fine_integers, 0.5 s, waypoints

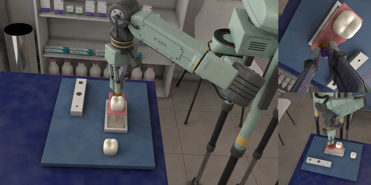R 592 217 128, 0 0 -100, 73 68 0, 13. Camera 524 1002 725, 0 -79 -62, -99 -9 11
59232,21665,12754,-12487,-28816,35,1318

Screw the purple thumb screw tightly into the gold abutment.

59237,21759,12059,-15422,-27359,43,32
